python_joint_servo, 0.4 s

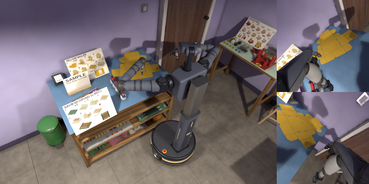R joints 84 70 -78 132 61 -76 59, 467 -241 1062, 0 0 -100, 100 10 0, 71, tips 15 -12 123, 15 106 124, 6 44 75, -10 40 67, -21 39 60. L joints 86 62 -76 131 66 -78 55, 466 188 1083, 0 0 -100, -97 26 0, 72, tips 15 12 123, 15 -105 124, 6 -43 74, -10 -40 66, -22 -39 59. Torso joints 733. Base. Camera -803 984 2397, 58 -35 -74, -52 -85 0
right.servo_j([1.465, 1.221, -1.362, 2.302, 1.073, -1.322, 1.023])
right.gripper.move(0.071)
right.move_thumb(0.015, -0.012, 0.123)
right.move_index(0.015, 0.106, 0.124)
right.move_middle(0.006, 0.044, 0.075)
right.move_ring(-0.010, 0.040, 0.067)
right.move_little(-0.021, 0.039, 0.060)
left.servo_j([1.496, 1.083, -1.319, 2.285, 1.145, -1.355, 0.961])
left.gripper.move(0.072)
left.move_thumb(0.015, 0.012, 0.123)
left.move_index(0.015, -0.105, 0.124)
left.move_middle(0.006, -0.043, 0.074)
left.move_ring(-0.010, -0.040, 0.066)
left.move_little(-0.022, -0.039, 0.059)
torso.move(0.733)
base.move(0.000, 0.000, 0.000)

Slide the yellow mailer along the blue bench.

right.servo_j([1.440, 1.220, -1.337, 2.301, 1.068, -1.327, 1.019])
right.move_thumb(0.014, -0.012, 0.123)
right.move_index(0.015, 0.106, 0.123)
right.move_middle(0.006, 0.043, 0.074)
right.move_little(-0.020, 0.038, 0.061)
left.servo_j([1.481, 1.079, -1.301, 2.287, 1.142, -1.364, 0.960])
left.move_index(0.015, -0.106, 0.124)
left.move_ring(-0.010, -0.040, 0.067)
left.move_little(-0.021, -0.039, 0.059)
torso.move(0.696)
